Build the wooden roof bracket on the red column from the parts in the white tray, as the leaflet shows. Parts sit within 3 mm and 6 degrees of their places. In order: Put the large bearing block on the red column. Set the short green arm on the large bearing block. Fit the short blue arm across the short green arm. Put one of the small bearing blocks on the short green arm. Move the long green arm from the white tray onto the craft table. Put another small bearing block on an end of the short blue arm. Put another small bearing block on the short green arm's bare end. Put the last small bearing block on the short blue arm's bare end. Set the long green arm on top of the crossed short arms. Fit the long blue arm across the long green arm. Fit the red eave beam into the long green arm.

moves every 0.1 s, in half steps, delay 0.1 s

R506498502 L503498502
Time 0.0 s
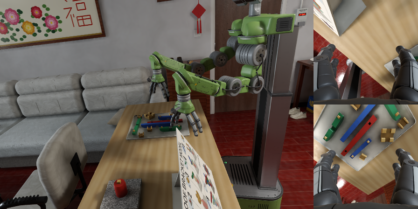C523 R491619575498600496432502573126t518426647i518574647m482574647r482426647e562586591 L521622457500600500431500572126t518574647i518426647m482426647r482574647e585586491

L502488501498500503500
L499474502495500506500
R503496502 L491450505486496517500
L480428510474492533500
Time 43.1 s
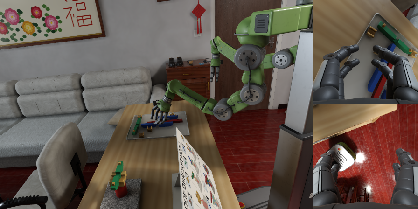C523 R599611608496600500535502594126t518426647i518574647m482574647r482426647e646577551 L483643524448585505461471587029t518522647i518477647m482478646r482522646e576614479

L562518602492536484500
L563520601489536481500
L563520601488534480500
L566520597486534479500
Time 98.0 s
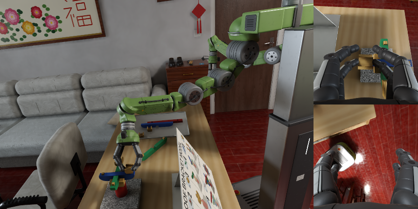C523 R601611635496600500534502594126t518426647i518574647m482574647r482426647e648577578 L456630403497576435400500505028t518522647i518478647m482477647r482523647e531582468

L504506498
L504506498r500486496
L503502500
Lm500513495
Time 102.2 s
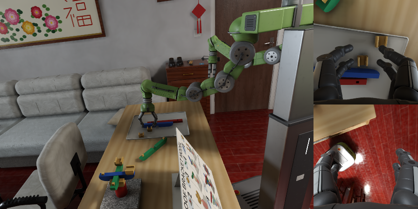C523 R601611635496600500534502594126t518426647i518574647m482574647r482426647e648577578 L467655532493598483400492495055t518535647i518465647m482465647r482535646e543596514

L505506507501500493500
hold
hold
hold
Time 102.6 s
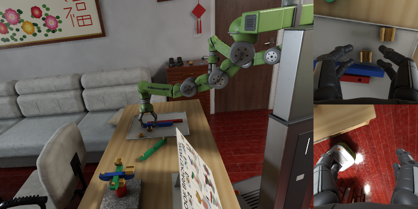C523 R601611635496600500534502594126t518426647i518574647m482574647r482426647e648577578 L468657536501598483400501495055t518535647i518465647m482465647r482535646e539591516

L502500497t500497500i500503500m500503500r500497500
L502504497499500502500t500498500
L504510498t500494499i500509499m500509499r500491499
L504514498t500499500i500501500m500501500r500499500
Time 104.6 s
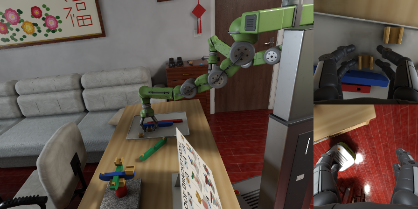C523 R601611635496600500534502594126t518426647i518574647m482574647r482426647e648577578 L468665536501598482400500495045t518531647i518470646m482470646r482531647e539593517

Lt500494500i500505500m500505500r500495500
Lt500495500i500506500m500506500r500495500
Lt500499500i500502500m500502500r500498500
Lt500495498i500507498m500507498r500494498
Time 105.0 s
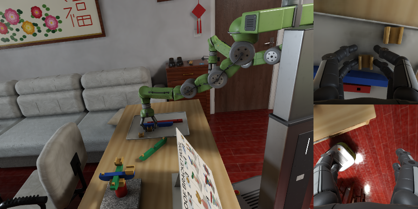C523 R601611635496600500534502594126t518426647i518574647m482574647r482426647e648577578 L468666536501598482400500495032t518523647i518475647m482475647r482525647e539593517

L504494498t500499500i500502500m500502500r500497500
L504484498i500501500
L504470498
L502448497m500502500r500497500
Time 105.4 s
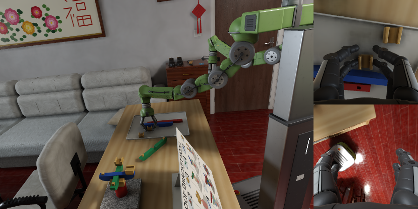C523 R601611635496600500534502594126t518426647i518574647m482574647r482426647e648577578 L468664536501598482400500495028t518522647i518478646m482476647r482524647e539593516

L504430498m500503499
L504424498
L504436498m500504499r500497499
L504454498
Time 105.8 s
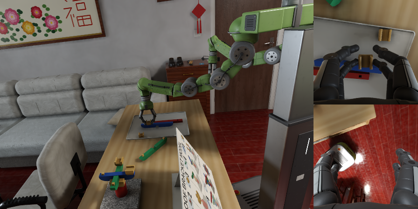C523 R601611635496600500534502594126t518426647i518574647m482574647r482426647e648577578 L468650536500598483400499495029t518522647i518478646m482476647r482524647e540591516

L501470498r500496499
L503486500m500504499
Lr500496499
hold
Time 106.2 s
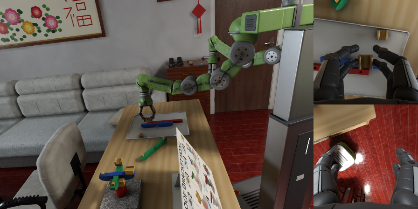C523 R601611635496600500534502594126t518426647i518574647m482574647r482426647e648577578 L468645536501598482400500495029t518522647i518478646m482476647r482523647e539589516

L502496497m500505499r500495499
hold
B494502498
L504498498m500505499 B484506494
B471511489
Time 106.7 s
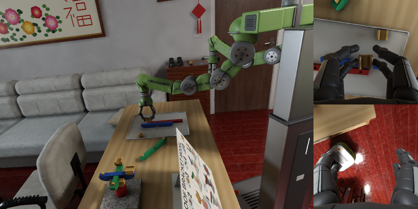C523 R602611635496600500535502594126t518426647i518574647m482574647r482426647e648577577 L468645536501598482400500495029t518522647i518478646m482477647r482523647e539588516

Lm500506498r500494498 B460515485
B450518481
B444521479
B440523477
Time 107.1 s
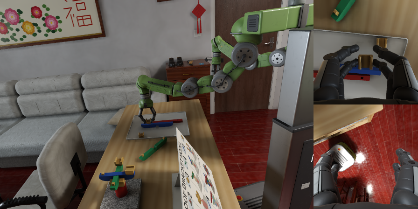C523 R607611617496600500539502592126t518426647i518574647m482574647r482426647e651577554 L469645525500598482400500500029t518522647i518478646m482477647r482523647e539589499

B438524477
Lm500507498 B438523476
B441522477
Lr500493498 B447520479
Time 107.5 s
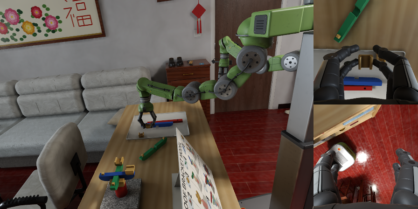C523 R613611592496600500545501589126t518426647i518574647m482574647r482426647e653577527 L469645510499598482400500507029t518522647i518478646m482477646r482523647e537588480

B454518483
B463514486
Lm500507499 B474510490
B486505494
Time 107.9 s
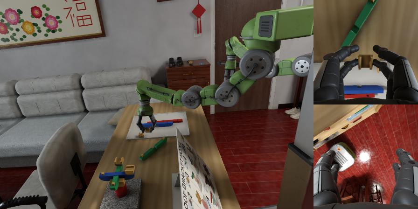C523 R616610575496600501549501587126t518426647i518574647m482574647r482426647e653577512 L468645499498598483401500511029t518522647i518478646m482477646r482523647e535588470

hold
Lm500508498
Lr500492498
hold
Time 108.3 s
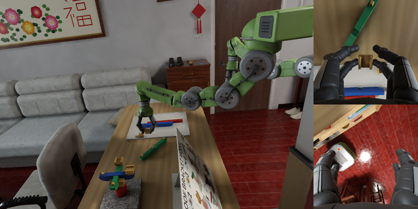C523 R617611573496600501550502586126t518426647i518574647m482574647r482426647e653577509 L469645498498598482401500512029t518522647i518478646m482477647r482523647e535588467

hold
hold
hold
hold
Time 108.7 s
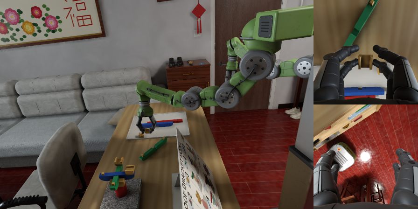C523 R617611573496600501550501586126t518426647i518574647m482574647r482426647e653577509 L468645498498598483401500513029t518522647i518478646m482477647r482523647e535589467

Lm500509497
hold
Lr500491498
hold
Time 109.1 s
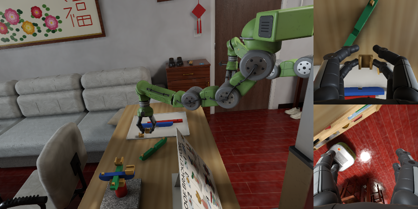C523 R617611573496600500550502586126t518426647i518574647m482574647r482426647e653577509 L469645498498598482401500513029t518522647i518478646m482477647r482523647e535589467

L502494497
L502480497
L502460494502500501500
L499430479503500505500
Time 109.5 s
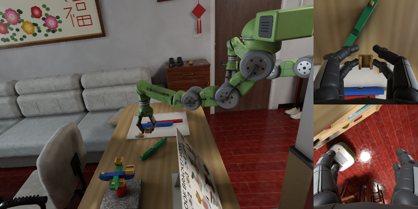C523 R617611573496600501550502586126t518426647i518574647m482574647r482426647e653577509 L468644498498598482401500513029t518522647i518478646m482478647r482523647e535588467

L495406461504498508500r500490498
L489400436504498511500
L484408416504498511500
L480422403503498512500
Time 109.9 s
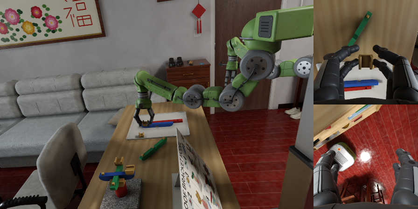C523 R617611573496600500550502586126t518426647i518574647m482574647r482426647e653577509 L467627491492599485401493512029t518522647i518478646m482477647r482523647e537585462

L476434395502498514500r500490497
L475446386500498513500
L474454383500496510500
L474456383497496508500m500509497r500490497
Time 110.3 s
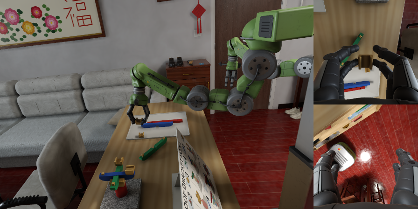C523 R617611573496600500550502586126t518426647i518574647m482574647r482426647e653577509 L461612467482597488402483510029t518522647i518478646m482477647r482523647e538582448

L473458385495496506500m500510497
L473458385495496503500
L473458385494498501500
L472458384494498501500
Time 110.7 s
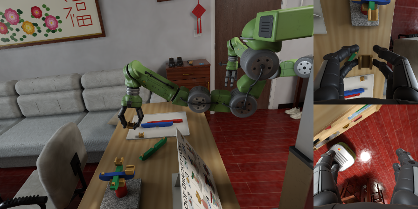C523 R617611573496600501550502586126t518426647i518574647m482574647r482426647e653577509 L455605446479597485402480508029t518522647i518478646m482477647r482523647e536579441

L473460382494496498500r500490496
L473460382495496493500
L470464383497496490500
L470480383499498489500r500490497
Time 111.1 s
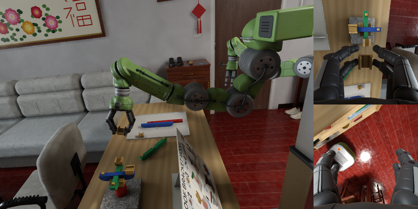C523 R617611573496600501550502586126t518426647i518574647m482574647r482426647e653577509 L449597421482597481402482506029t518522647i518478646m482477647r482522646e530571431

L472502384498498486500m500511497
L474540393500498484500
L478572412501498486500
L485600438502498491500
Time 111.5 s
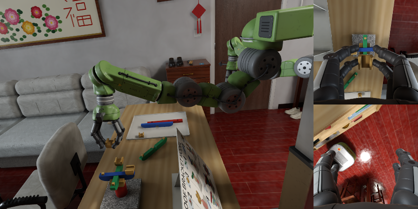C523 R617611573496600501550502586126t518426647i518574647m482574647r482426647e653577509 L443597397493598481400494505029t518522647i518478646m482477647r482522646e520561420

L492610461501500496500
L498606480501500498500
L499588492500500500500
L501562498
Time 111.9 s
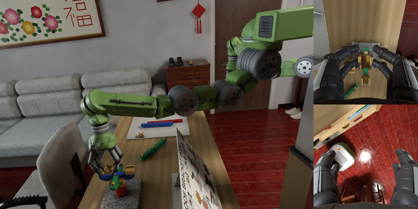C523 R617611573496600501550502586126t518426647i518574647m482574647r482426647e653577509 L441619388499598483400500504029t518522647i518478646m482477647r482522646e516568414

L503538500
L503518500m500512497r500489498
hold
hold
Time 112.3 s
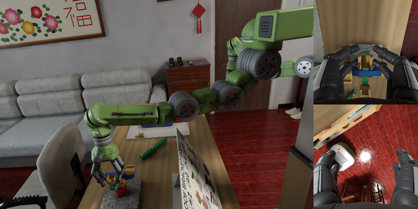C523 R617611573496600501550502586126t518426647i518574647m482574647r482426647e653577509 L440629387499598482400500504029t518522647i518478646m482477647r482523646e517573415

hold
L503500500
L503502500502500501500
L503504500
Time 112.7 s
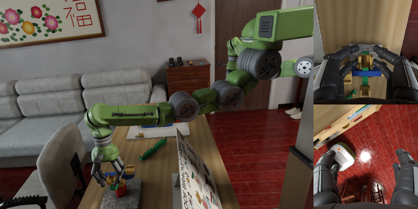C523 R617611573496600501550502586126t518426647i518574647m482574647r482426647e653577509 L440629388499598482400499504029t518522647i518478646m482478647r482523647e517573415

L504506498r500488496
L504508498
L504508498
L504508498
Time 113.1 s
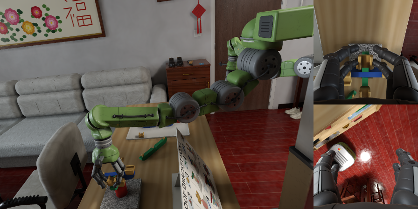C523 R617611573496600501550502586126t518426647i518574647m482574647r482426647e653577509 L440631388498598483400499504029t518522647i518478646m482477647r482523647e517574415

L504508498
L503506500
hold
hold
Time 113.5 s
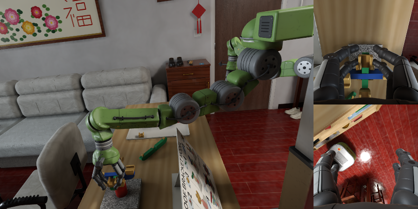C523 R617611573496600501550502586126t518426647i518574647m482574647r482426647e653577509 L440632388498598483400499504029t518522647i518478646m482477647r482522647e517575415

Lr500488496
hold
hold
Lm500512496
L504500498
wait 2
Lt500502499i500497500m500510496r500491496
Lt500508499i500492500m500503497r500497497
Lt500512500i500488500m500497498r500504498
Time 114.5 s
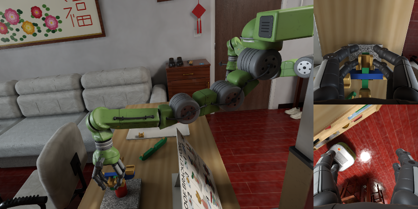C523 R617611573496600501550502586126t518426647i518574647m482574647r482426647e653577509 L440633388498598483400499504032t518524646i518476647m482477646r482523646e517575415

Li500490500m500494499r500505499
Lm500493500r500507500
Lm500492501r500508501
Lm500493502r500507502
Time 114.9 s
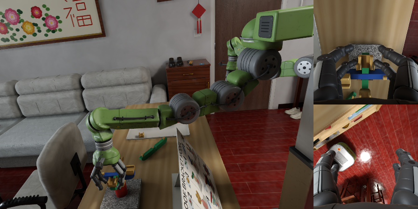C523 R617611573496600501550502586126t518426647i518574647m482574647r482426647e653577509 L440633388498598483400499504053t518535647i518466647m482471645r482529645e517575415

hold
L504496498
L504486498
L504468498m500499500
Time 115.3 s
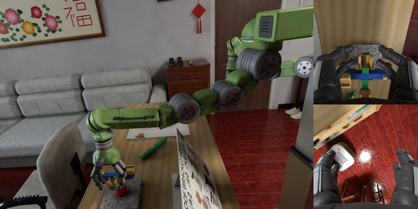C523 R617611573496600501550502586126t518426647i518574647m482574647r482426647e653577509 L440632388498598483400499504054t518535647i518465647m482466647r482535647e517575415

L503442500
L504426498
L504438498
L504466498
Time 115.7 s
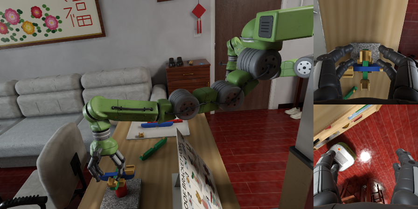C523 R617611573496600501550502586126t518426647i518574647m482574647r482426647e653577509 L440621388498598483400499504054t518535647i518465647m482465647r482535647e517571415

L503494500
L501510498
hold
L504502498
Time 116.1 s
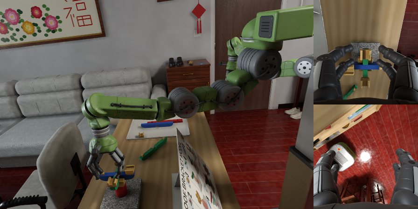C523 R617611573496600501550502586126t518426647i518574647m482574647r482426647e653577509 L440620388498598483400499504054t518535647i518465647m482465647r482535647e516569414

L504498498
hold
hold
B501500499
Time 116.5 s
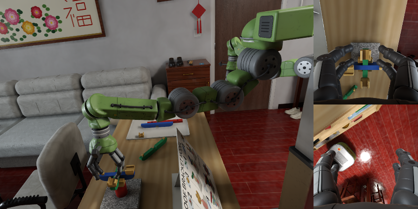C523 R617611573496600501550502586126t518426647i518574647m482574647r482426647e653577509 L440620388498598483400499504054t518535647i518465647m482465647r482535647e517569414

B508498494
B520494485
B533490475
B539489471
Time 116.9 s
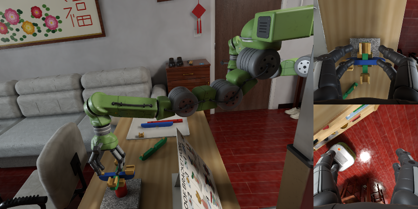C523 R622609576496600502553501585126t518426647i518574647m482574647r482426647e656577512 L440621397498599484400499507054t518535647i518465647m482465647r482535647e517569420

B537490472
B526492480
B513496490
B508501497
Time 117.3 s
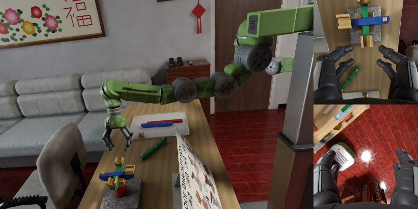C523 R638613596496600500559503581126t518426647i518574647m482574647r482426647e666577526 L444620430496598482401499514054t518535647i518465647m482465647r482535647e521569445

B514504497
B527506494
B538507491
B548508489
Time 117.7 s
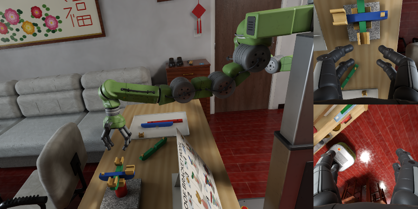C523 R637609600496600502560500580126t518426647i518574647m482574647r482426647e666577536 L440621437497599484401499515054t518535647i518465647m482465647r482535647e519569458

B553509487
B553509487
B548509488
B541507491
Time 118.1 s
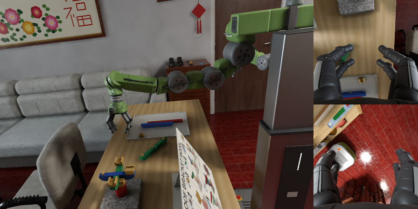C523 R640612625496600500562502578126t518426647i518574647m482574647r482426647e666577552 L438620468496598482402499519054t518535647i518465647m482465647r482535647e517569478

B533506493
B523504495
B511502497
hold
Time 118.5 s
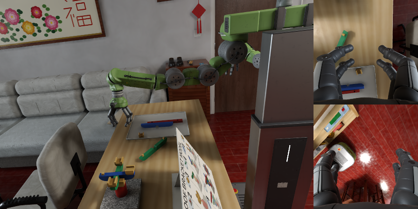C523 R641611636496600501564502577126t518426647i518574647m482574647r482426647e666577566 L436620483496598483402499521054t518535647i518465647m482465647r482535647e516569495

hold
hold
hold
hold
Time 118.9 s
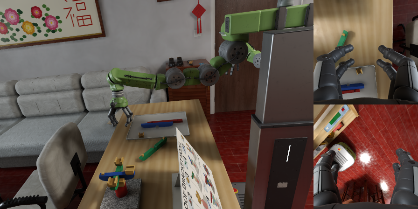C523 R642610635496600502564501577126t518426647i518574647m482574647r482426647e667577566 L437620482495599484402499521054t518535647i518465647m482465647r482535647e516569496

hold
hold
hold
hold
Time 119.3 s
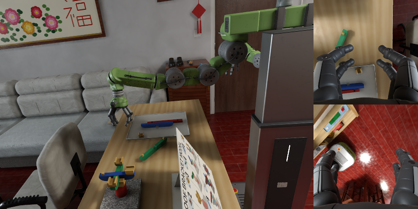C523 R642611636496600501564502577126t518426647i518574647m482574647r482426647e667577567 L437620483495598483402499521054t518535647i518465647m482465647r482535647e516569497

hold
L506504505498498509500t500496500i500504500m500504500r500496500
L512514517496496522500t500496499i500505499m500506499r500494499
L523532536494494536500t500498500i500502500m500502500r500498500
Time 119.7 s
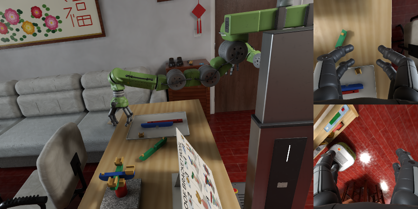C523 R642611635496600501564501577126t518426647i518574647m482574647r482426647e667577567 L437621484491598482402495520050t518533647i518467647m482467647r482533647e517571497

L533544552493490545500t500497500i500503500m500503500r500497500
L542556563495486542500t500500501i500500501m500500501r500501500
L544564570498482534500
L539568574499482517500t500501500r500501500
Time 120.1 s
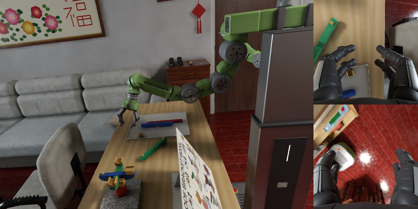C523 R642611636496600501564502577126t518426647i518574647m482574647r482426647e667577567 L443630495465591476406467513046t518531647i518469647m482469647r482531646e535596503

L538572575501482498500
L532568573499484479500
L531568570496486463500
R502498497 L526558558495488458500
